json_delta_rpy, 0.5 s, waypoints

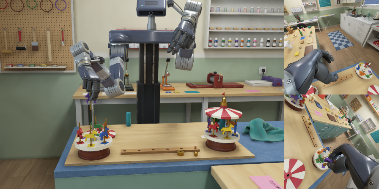R 588 -332 227, 13 -8 -99, 83 55 6, 3, tips 15 38 124, 23 56 125, 6 55 125, -10 42 56, -22 42 51. L 666 -6 434, 0 -50 -87, -100 0 0, 47, tips 15 -16 125, 24 -78 125, 7 -78 125, -10 -41 66, -21 -39 60. Base. Camera 1675 -220 470, -97 10 -21, 10 100 1

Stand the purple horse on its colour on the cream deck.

{"right": {"position": {"x": 39.2, "y": -27.7, "z": -51.2}, "rotation": {"roll": -0.4, "pitch": 0.0, "yaw": 14.9}, "grip": 0.00, "thumb": {"thumb_x": 1.8, "thumb_y": 19.5, "thumb_z": -7.7}, "index": {"index_x": -1.5, "index_y": -9.0, "index_z": -3.3}, "middle": {"middle_x": -0.9, "middle_y": -9.9, "middle_z": -4.9}, "ring": {"ring_x": 0.0, "ring_y": 1.0, "ring_z": -1.0}, "little": {"little_x": 0.7, "little_y": -0.8, "little_z": 0.6}}, "left": {"position": {"x": 0.0, "y": 0.2, "z": -0.1}, "thumb": {"thumb_x": 0.1, "thumb_y": 0.3, "thumb_z": 0.0}, "index": {"index_x": 0.1, "index_y": 0.3, "index_z": 0.1}, "middle": {"middle_x": 0.0, "middle_y": -0.2, "middle_z": 0.0}, "ring": {"ring_x": -0.4, "ring_y": 0.2, "ring_z": -0.3}, "little": {"little_x": 0.1, "little_y": 0.0, "little_z": 0.1}}, "base": {"forward": -0.2, "left": -0.2, "turn_left": 0.0}}
